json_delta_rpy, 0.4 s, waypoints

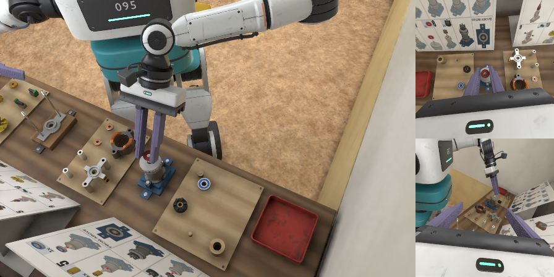R 304 -285 223, 20 91 -36, 98 -17 11, 128. L 453 1 133, 48 -29 -83, -51 -86 0, 25. Camera 842 119 788, -53 3 -85, 14 99 -6

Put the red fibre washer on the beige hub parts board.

{"right": {"position": {"x": 0.0, "y": 0.1, "z": 0.0}}, "left": {"position": {"x": 8.9, "y": 68.5, "z": -19.1}, "rotation": {"roll": 0.5, "pitch": 0.9, "yaw": 13.7}, "grip": 0.16}}
